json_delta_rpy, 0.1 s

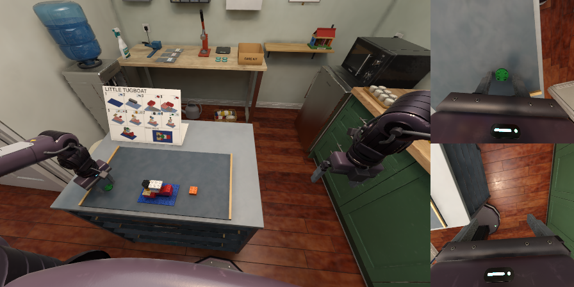R 438 -334 206, 0 0 -100, 0 -100 0, 110. L 370 540 34, 0 0 -100, -96 29 0, 46. Base. Camera 132 13 669, 66 10 -75, 16 -99 0

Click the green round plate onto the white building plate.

{"left": {"position": {"x": 0.0, "y": 0.4, "z": -3.3}}}
